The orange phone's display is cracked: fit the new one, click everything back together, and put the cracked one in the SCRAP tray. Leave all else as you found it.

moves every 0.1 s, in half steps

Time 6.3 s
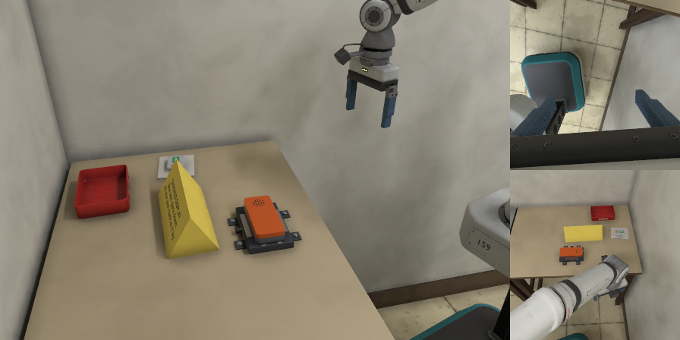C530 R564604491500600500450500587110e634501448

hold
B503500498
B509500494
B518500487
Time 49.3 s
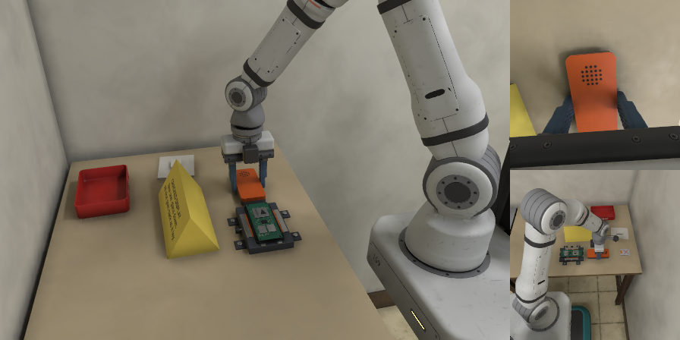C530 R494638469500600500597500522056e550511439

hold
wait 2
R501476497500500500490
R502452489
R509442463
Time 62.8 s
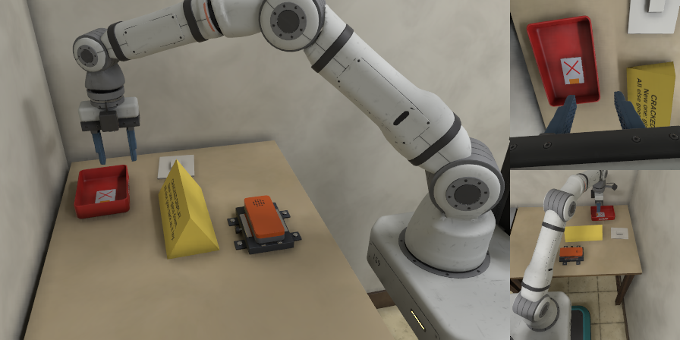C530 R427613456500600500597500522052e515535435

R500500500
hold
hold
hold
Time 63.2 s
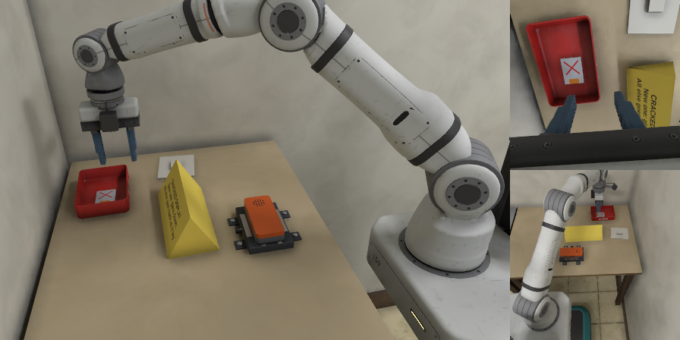C530 R427613456500600500597500522052e515535435

hold
hold
hold
hold
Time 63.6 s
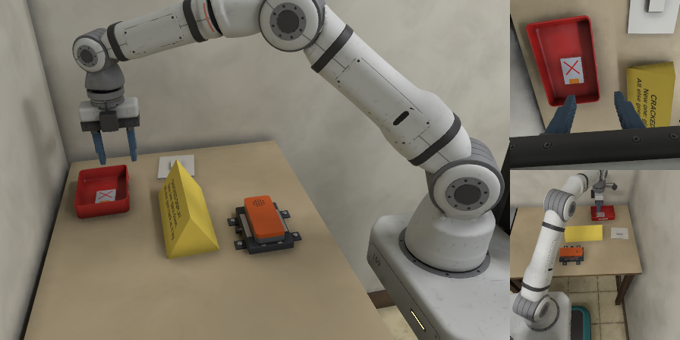C530 R427613456500600500597500522052e515535435

done
